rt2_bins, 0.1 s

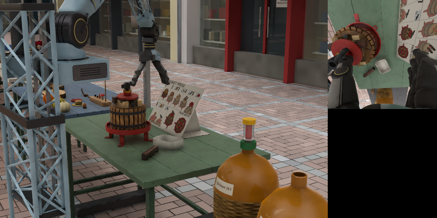R 695 386 309, -1 -1 -100, 97 -24 -1, 152, tips 0 -94 175, 30 91 178, 0 91 178, -30 91 178. Camera -624 -1579 707, 57 79 -23, 81 -58 -1

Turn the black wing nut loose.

0 116 137 128 128 128 128 1 128 128 128 128 128 128 128 128 128 128 128 128
